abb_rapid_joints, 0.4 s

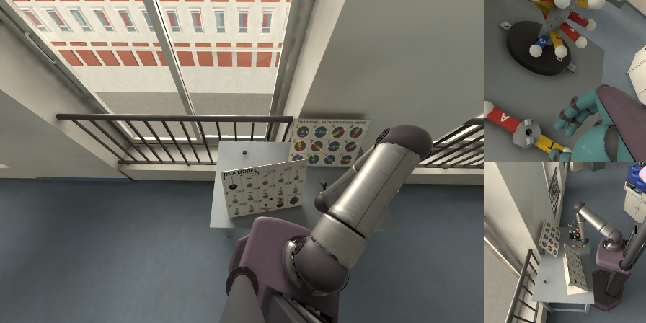R joints 19 68 2 124 42 -47 18, 369 -171 52, 8 2 -100, 28 -96 0, 21, tips 15 29 125, 24 64 125, 7 65 125, -10 41 65, -21 39 59. Torso joints 832. Base. Camera 5 177 922, 47 18 -86, 36 -93 0
MoveAbsJ [19.1,67.8,2.5,123.6,42.0,-47.1,17.9], vmax, fine, tool0;
g_MoveTo 20.9;
Set_thumb [14.6,28.8,124.5];
Set_index [23.8,64.4,124.9];
Set_middle [6.6,65.0,125.0];
Set_ring [-9.8,40.7,65.5];
Set_little [-21.0,39.3,59.2];
Set_torso [832.4];
Set_base [0.0,0.0,0.0];

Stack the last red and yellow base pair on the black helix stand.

MoveAbsJ [19.1,74.0,2.6,119.5,40.8,-48.8,19.5], vmax, fine, tool0;
g_MoveTo 21.2;
Set_thumb [14.6,28.9,124.5];
Set_ring [-9.8,40.7,64.7];
Set_little [-21.5,39.6,59.2];
